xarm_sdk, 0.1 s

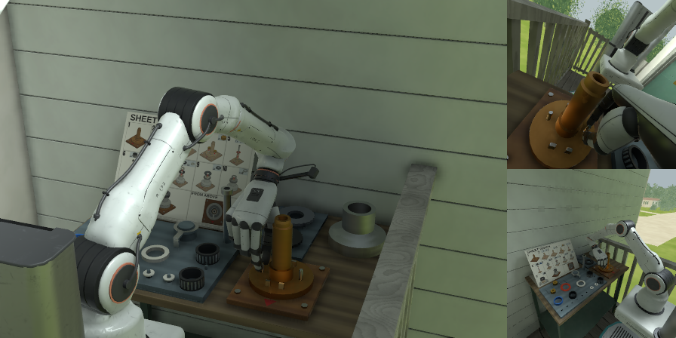R 534 -156 61, -12 -10 -99, -98 19 9, 3, tips 21 49 176, 22 84 178, 9 63 101, -14 56 90, -30 55 82. Base. Camera -803 -580 952, 86 29 -42, 32 -95 1
arm.set_servo_cartesian([533.5, -156.1, 60.9, 174.5, -6.7, -100.4])
arm.set_gripper_position(21)
arm.move_thumb(21.0, 48.7, 176.4)
arm.move_index(22.4, 84.1, 178.5)
arm.move_middle(9.1, 62.5, 101.0)
arm.move_ring(-13.8, 56.5, 89.7)
arm.move_little(-30.5, 54.7, 82.5)
base.move(0.0, 0.0, 0.0)

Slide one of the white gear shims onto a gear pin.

arm.set_servo_cartesian([533.3, -155.9, 75.0, 174.5, -6.7, -100.5])
arm.move_thumb(21.1, 49.2, 176.4)
arm.move_index(22.3, 84.0, 178.4)
arm.move_middle(9.0, 62.5, 103.6)
arm.move_ring(-14.4, 56.7, 92.5)
arm.move_little(-30.0, 55.4, 84.3)
base.move(-0.1, 0.0, 0.0)
